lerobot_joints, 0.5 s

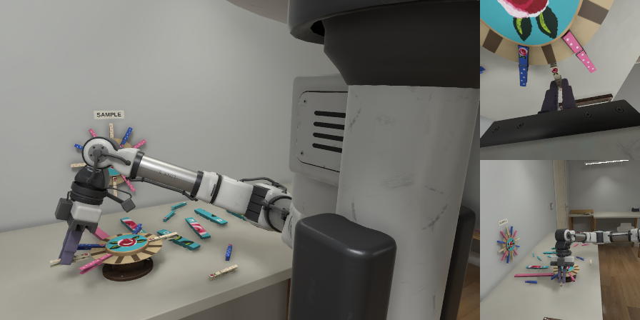R joints 30 76 -72 97 -93 90 155, 747 228 62, 0 37 -93, -100 0 0, 9. Torso joints 616. Base. Camera 33 285 398, 81 -54 -20, -55 -83 2
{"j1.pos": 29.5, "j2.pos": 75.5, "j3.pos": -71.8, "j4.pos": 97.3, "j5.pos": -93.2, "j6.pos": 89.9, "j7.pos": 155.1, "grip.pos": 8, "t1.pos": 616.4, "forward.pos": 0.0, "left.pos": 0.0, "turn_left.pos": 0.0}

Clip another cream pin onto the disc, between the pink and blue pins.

{"j1.pos": 31.1, "j2.pos": 75.3, "j3.pos": -71.7, "j4.pos": 98.0, "j5.pos": -92.8, "j6.pos": 90.3, "j7.pos": 154.3, "grip.pos": 0, "t1.pos": 616.4, "forward.pos": 0.0, "left.pos": 0.0, "turn_left.pos": 0.0}
